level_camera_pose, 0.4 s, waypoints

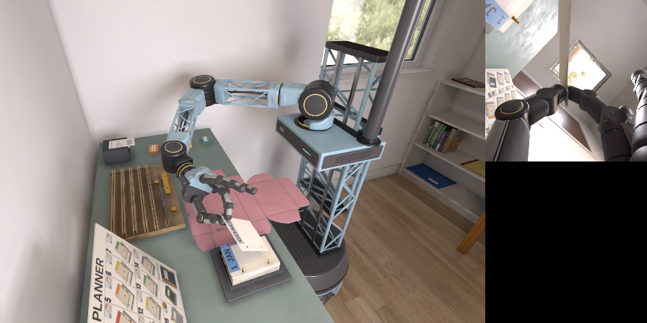R -34 507 507, 62 16 -77, 58 -75 31, 0, tips 0 -11 175, 30 98 175, 0 8 178, -30 95 176. Base. Camera 717, 2 55 84, 100 -3 0
R491627377562516423558425531000t500500500i500500500m500500500r500500500 B500500500

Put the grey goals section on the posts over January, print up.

R491641380551511415531405506000t500519491m500471484
